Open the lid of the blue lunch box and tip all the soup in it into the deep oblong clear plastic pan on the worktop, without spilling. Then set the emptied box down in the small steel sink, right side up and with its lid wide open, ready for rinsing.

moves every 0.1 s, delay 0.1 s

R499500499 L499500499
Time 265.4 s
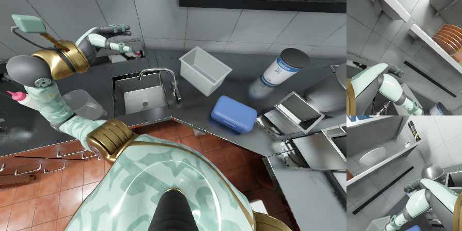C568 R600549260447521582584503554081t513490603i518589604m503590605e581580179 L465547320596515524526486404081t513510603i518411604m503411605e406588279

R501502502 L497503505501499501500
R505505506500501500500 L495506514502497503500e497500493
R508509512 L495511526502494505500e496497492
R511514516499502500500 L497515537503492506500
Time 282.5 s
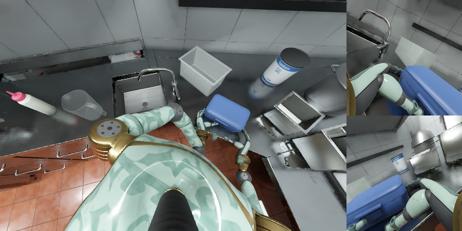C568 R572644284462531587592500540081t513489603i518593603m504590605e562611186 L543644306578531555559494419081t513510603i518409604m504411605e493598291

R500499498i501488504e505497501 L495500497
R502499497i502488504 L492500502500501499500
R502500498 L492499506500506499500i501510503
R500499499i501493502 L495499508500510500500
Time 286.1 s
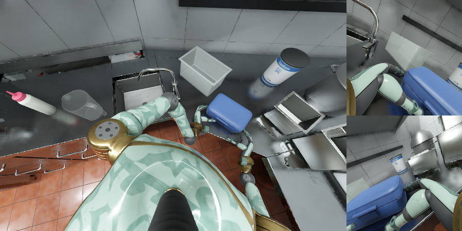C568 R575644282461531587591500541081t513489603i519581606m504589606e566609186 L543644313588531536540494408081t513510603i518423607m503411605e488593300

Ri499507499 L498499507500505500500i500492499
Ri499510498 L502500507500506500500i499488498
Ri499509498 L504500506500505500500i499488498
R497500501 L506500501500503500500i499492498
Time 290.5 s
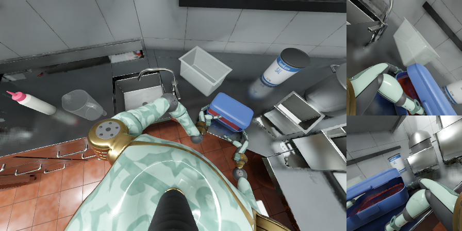C568 R573649286467531589594499535081t513490603i516592603m502589605e561614190 L549642314590514541543462418081t516510603i517411604m502408605e488594300

Lt496500500m499524502
Rm504491501 Lt499499500m499524501
Ri503464505 Lm499525501
Rt500504501i503472506m503493501 L509499491t501499500
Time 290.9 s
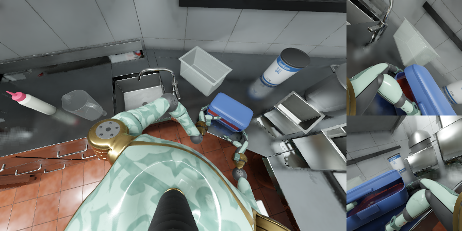C568 R573649286467531589594499535081t513490603i516592603m503589605e561614189 L549642314590514541543462418081t510510603i517411604m503408605e488594300

R494498503500495500500t500514501i502490503m501498500 L501498497498504498500t502499500m500526501
R504496495500498499500t500516501i501495502m500499500 L491498505500501499500t502498501
R509494491500499499500t500512500i501497501 L486497510501500499500t503498501i498523503
R509493490t500511500m500501500 L485496509500500499500i499511501m500510500
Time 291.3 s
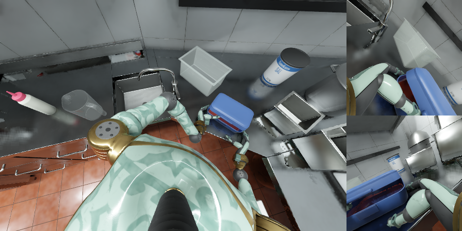C568 R575649284468532589594499534075t513501605i517590604m504588605e562613188 L547641315590515541544462418072t511509603i515425608m502423606e487594301

R507490490t500512500m500501500 L487493506500498503500t502498500i499500500m500491500
R505488490t500502500i500499500m500499500 L491490503502495507500t501500500i502482498m501482501
R503488493t501513498i500490502m500491500 L495487501504493511500t501500500i503479497m501481499
R502490495t500506500i500498500m500495500 L497486500506492513500i504481496
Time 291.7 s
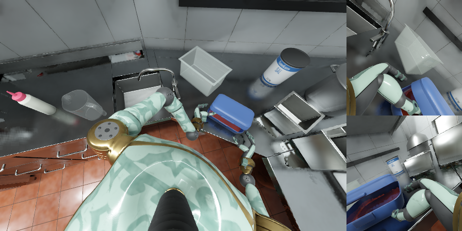C568 R579645280467532589594499535061t513513605i518584606m504589605e566608185 L542639318588518545548466419067t513506604i514431608m503423607e485591304

R501491496i500495499m500489500 L499485499508492514500t501500499i502489497m500494498
R500492497i500499498m500488500 L499484499509493514500
R499493498m500488500 L500483500510494514500t501499500m500499500
R498494498i500495499m500488500 L501483501512496513500
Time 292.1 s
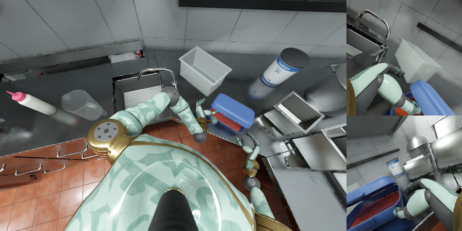C568 R580641278467532589594499535044t513519605i518575607m504576605e567605183 L541633318576530557563486423081t514506603i518412605m503411605e490587302

R499495498i500491499m500488500 L502483501513498512500
R499496498i500490500m500495500 L503483502514499512500
R499496498i500489500m500495500 L504484502513500513500
R499496499t501514497i500492499m500495499 L504484502512502513500
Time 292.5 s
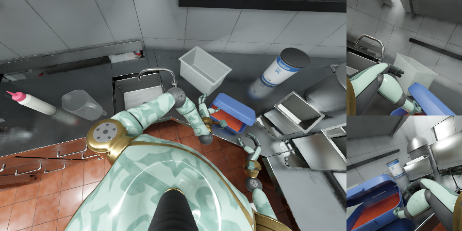C568 R580639278467532589594499535033t513519605i518567605m504563605e569604182 L542625320567533566566514426081t514505604i518411604m503410605e495584299

R499496499t499500500i500501500m500499500 L504485503511503514500
Rt500497500i500499500m500499500 L505485503511504514500
R498498499 L506486502509505515500t499500500
R498498499t500497500 L507487502508505516500t499501500
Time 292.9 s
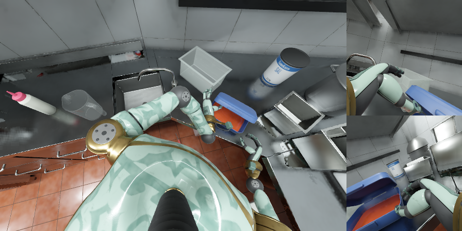C568 R580638277467532589594499535026t513522604i518562605m504560605e569602181 L545619321563535569557540428081t514505604i518411604m503410605e498579297

L509487502507504516500t499502500
L510487501506504516500t500503500
R499499500 L510488501506504517500t500504500
L511489501506505517500
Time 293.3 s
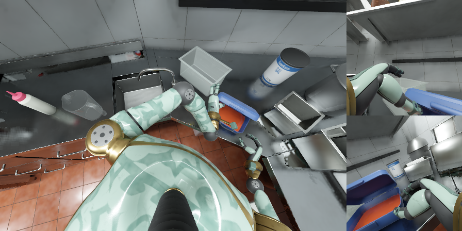C568 R580637277467532589594499535028t513519604i517560605m504560605e569602181 L549613322558543569540559430081t513507604i518411604m503410605e500573296

L511490502506505516500
L512492502506506516500e502490497
L513493502506508515500e498494502
L514493502505509515500e495496506
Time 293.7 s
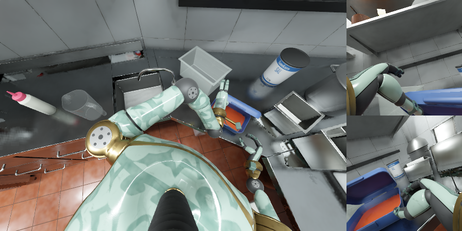C568 R580637277467532589594499535028t513519604i517560605m504560605e569602181 L555609323551551569517573434081t513510603i518411604m503410605e501567295

L514493503504510515500e495494506
L515493503503510515500e494495507
L516494502502510515500e495494505
L515495502501511515500
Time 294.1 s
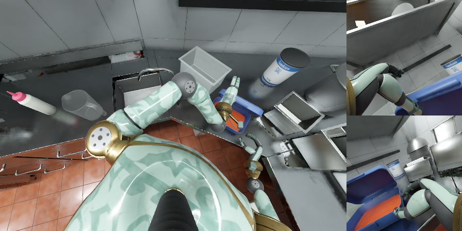C568 R580637277467532589594499535028t513519604i517560605m504560605e569602181 L562607324548559566490578438081t513510603i518411604m503410605e499564298

L516496501499511514500
L516499501496509514500
L512503501495507513500
L507507500495505509500
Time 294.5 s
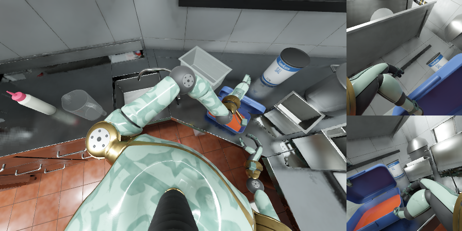C568 R580637277467532589594499535028t513519604i517560605m504560605e570602181 L570606325542570557464571440081t513510603i518411604m503411605e498559298

L503506500497503505500
hold
hold
hold
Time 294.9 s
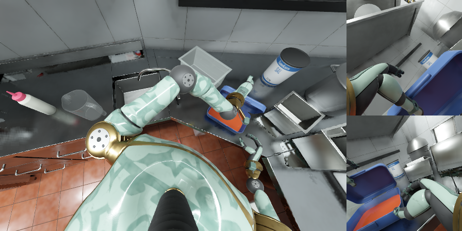C568 R580637277467532589594499535028t513519604i517560605m504560605e569602181 L572608325538576552454564439081t513510603i518411604m503410605e498559298

hold
hold
hold
L497500499
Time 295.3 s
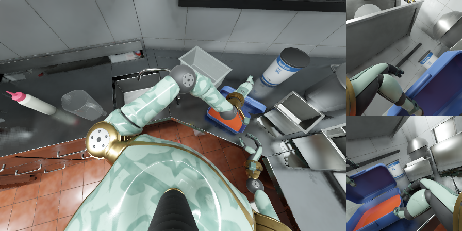C568 R580637277467532589594499535028t513519604i517560605m504560605e569602181 L572608325538576552454565439081t513510603i518411604m503410605e498559298

hold
hold
hold
R499498499
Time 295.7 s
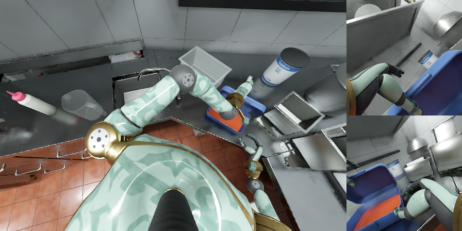C568 R580637277467532589594499535028t513519604i517560605m504560605e569602181 L572608325538576552454565439081t513510603i518411604m503410605e498559298

R502496496501502499500
R507492493501504498500
R511487489500506496500
R515485485498507494500
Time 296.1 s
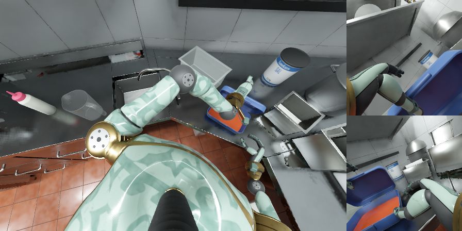C568 R581635276470531590594497533028t513519604i517560605m504560605e570600180 L572608325538576552454565439081t513510603i518411604m503410605e498559298

R520486482495507490500
R524487482492507486500
R524486484490506482500
R521484488489504480500
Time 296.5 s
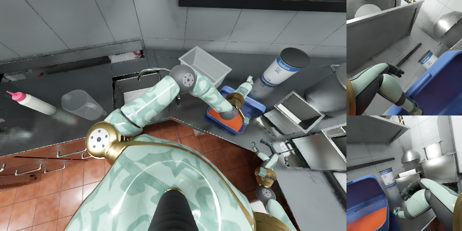C568 R591630269484541590596485524028t513519604i517560605m504560605e576589178 L572608325538576552454565439081t513510603i518411604m503410605e498559298

R515483494489502480500
R508484502489501481500e520473519
R500487510489498481500e522475529
R493492517490495481500e520480536
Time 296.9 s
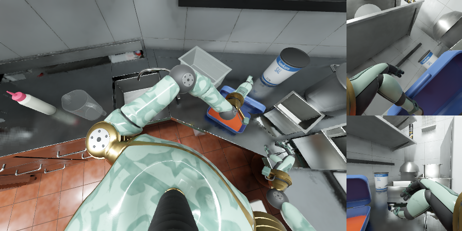C568 R599624266502558582589462525028t513519604i517560605m504560605e583576182 L572608325538576552454565439081t513510603i518411604m503410605e498559298

R486497522490494482500e518489541 Le502503499
R478504526491493485500e514499544
R469508526493493488500e510508545
R463511524494493491500e506514541
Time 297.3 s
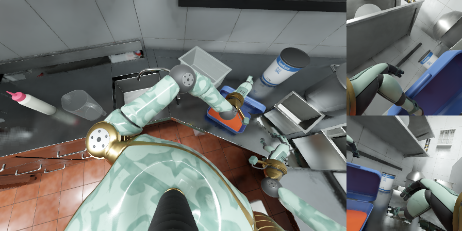C568 R594623275512567573574445539028t513519604i517560605m504560605e591571199 L571608325538576552454565439081t513510603i518411604m503410605e498559298

R458514521495494495500e501521538
R457514517495495498500e497524532
R458514512495497500500e494525527
R461513508496498502500e491525523
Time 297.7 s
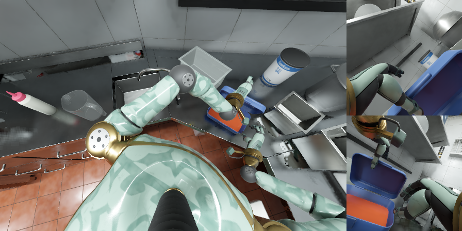C568 R577629284512572568565442550028t513519604i517560605m504560605e592579215 L571608325538576552454565439081t513510603i518411604m503410605e498559297

R465511506497498503500e491522518
R471508503497499503500e491519512
R477506501497500502500e493514509
R484504500498500502500e494509506
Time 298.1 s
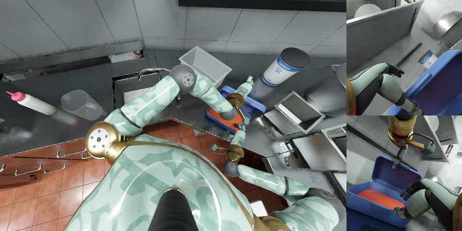C568 R563634287508576564566447554028t513519604i517560605m504560605e588590224 L572608324538576552454565439081t513510603i518411604m503410605e498559297

R491502500e498504502
hold
hold
R498504503 L499501499t500496501i500502501m500502500
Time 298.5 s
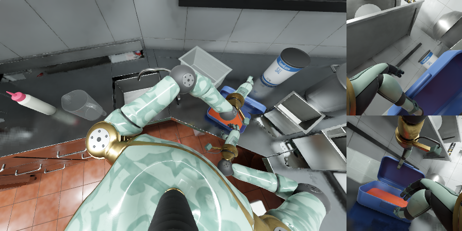C568 R559635287507578563567449555028t513519604i517560605m504560605e586593225 L572608324538576552454565439081t513510603i518411604m503410605e498559297

R498509507 L500502500t500491501i500505501m500505500
R498511509 L500503500
R498510509499499500500 L500504500t500494500i500506500m500505500
R498510509 L500504499t500495500i500505500m500505500
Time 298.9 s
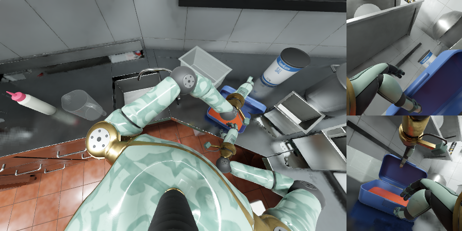C568 R558638290507577563566449555028t513519604i517560605m504560605e584594228 L572609325538576552454565439075t513503604i518416605m503415605e499560297

R499510509 L500504499500499500500t500494500i500505500m500505500e501510500
R499511508 L500505499t500494500i500505500m500505500e501513501
R499511508 L500505500t500494500i500505500m500505500e501513501
R499508506 L500504500t500494500i500505500m500505500
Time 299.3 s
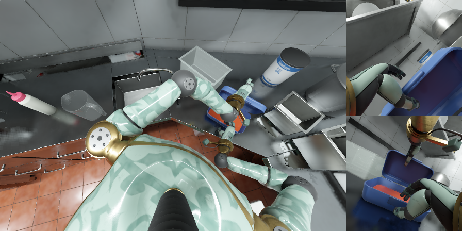C568 R558643294506578562566450556028t513519604i517560605m504560605e583596230 L573611325538576552455564438063t513497604i517422605m503420605e499563297

R500505504 L500504499t500495500i500505500m500505500
R499503502 Lt500495500i500505500m500505500
Lt500496500i500505500m500505500
Lt500496500i500505500m500505500
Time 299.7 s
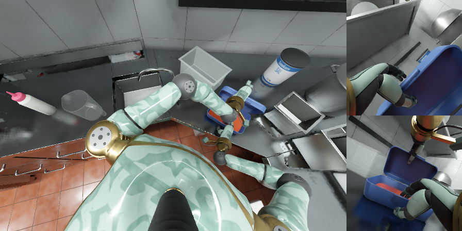C568 R559646296506578562566450556028t513519604i517560605m504560605e581597231 L574613324538576552455564438050t513490604i517428605m503427605e500566296

Lt500496500i500505500m500505500
Li500505500m500505500
Lt500497500i500505500m500505500
Rt500502500i500498500m500498500 Lt500497500i500505500m500505500
